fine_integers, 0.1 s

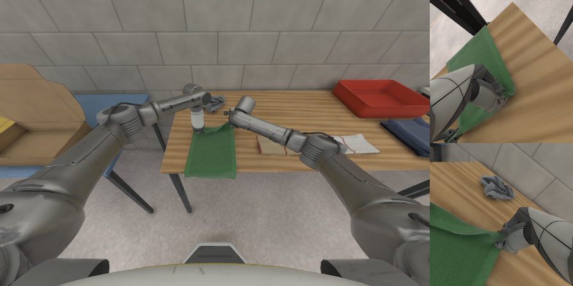R 794 -99 39, -1 7 -100, 100 8 0, 0, tips 17 44 135, 26 54 136, 4 52 135, -11 51 131. L 760 98 40, 50 -4 -86, 86 11 49, 0, tips 18 -48 132, 19 -64 136, 6 -60 135, -11 -55 131. Base. Head 0 49. Camera 135 -1 622, 66 0 -75, 0 -100 0
79365,-9907,3868,-20921,-22699,-714,0,1737,4375,13467,2627,5420,13578,446,5231,13509,-1115,5136,13150,76042,9820,3984,18002,20002,4424,0,1831,-4781,13170,1865,-6412,13605,629,-5985,13480,-1100,-5516,13136,0,0,0,12,8481

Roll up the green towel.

81339,-9933,3833,-21079,-22770,-929,0,2176,8041,11635,1985,3323,12561,603,4335,13001,-1114,5152,13158,77320,9867,3889,17875,19742,4787,0,2135,-7390,11839,2114,-4091,12627,615,-5009,12990,-1102,-5600,13138,-10,-20,0,4,8479
